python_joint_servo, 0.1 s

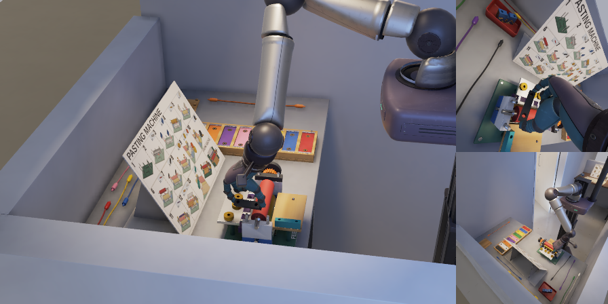R joints 10 81 44 103 67 -65 -64, 464 124 143, -26 -16 -95, 93 -32 -20, 47, tips 15 4 125, 15 89 125, 7 45 63, -10 42 57, -22 41 51. Torso joints 971. Base. Camera 221 1437 1156, 18 -82 -54, -98 -20 -3
arm.servo_j([0.178, 1.411, 0.768, 1.790, 1.164, -1.129, -1.118])
arm.gripper.move(0.047)
arm.move_thumb(0.015, 0.004, 0.125)
arm.move_index(0.015, 0.089, 0.125)
arm.move_middle(0.007, 0.045, 0.063)
arm.move_ring(-0.010, 0.042, 0.057)
arm.move_little(-0.022, 0.041, 0.051)
torso.move(0.971)
base.move(0.000, 0.000, 0.000)

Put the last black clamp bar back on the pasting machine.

arm.servo_j([0.282, 1.398, 0.751, 1.936, 0.880, -1.029, -0.936])
arm.gripper.move(0.032)
arm.move_thumb(0.016, 0.033, 0.122)
arm.move_index(0.017, 0.060, 0.122)
arm.move_ring(-0.011, 0.042, 0.056)
arm.move_little(-0.021, 0.040, 0.052)
